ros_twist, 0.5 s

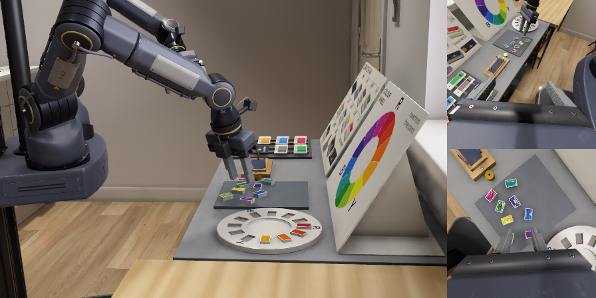R 496 -357 69, 26 21 -94, 62 -78 0, 39. L 429 49 233, 13 -72 -68, -99 -13 -5, 110. Camera 234 -1562 453, 18 95 -25, 98 -19 -4

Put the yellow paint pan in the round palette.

right_twist: {linear: {x: 0.003, y: 0.088, z: -0.034}, angular: {x: -0.01, y: 0.00, z: 0.51}}
right_gripper: {position: 0.039}
left_twist: {linear: {x: 0.000, y: 0.000, z: 0.000}, angular: {x: 0.00, y: 0.00, z: 0.00}}
left_gripper: {position: 0.110}
